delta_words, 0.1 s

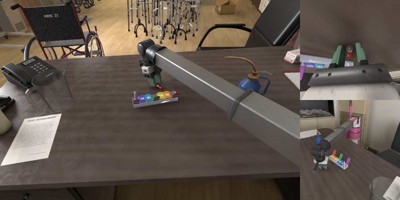R 1 537 767, 20 96 -18, 65 1 76, 32. Camera 559, -3 65 76, 100 5 0

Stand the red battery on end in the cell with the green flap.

R right 1 down 4 tipaway 0
